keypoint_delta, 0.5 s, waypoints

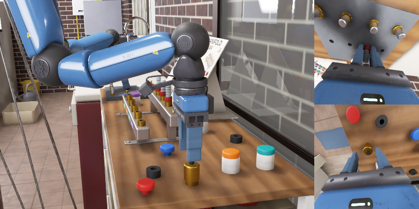R 62 282 712, 0 100 0, -18 0 98, 52. L -147 324 1618, 26 97 4, -19 1 98, 23. Base. Camera 1261, -1 25 97, 100 2 0

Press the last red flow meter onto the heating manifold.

R499500501503500498502500498 L500482498504500477496500523 B499499500
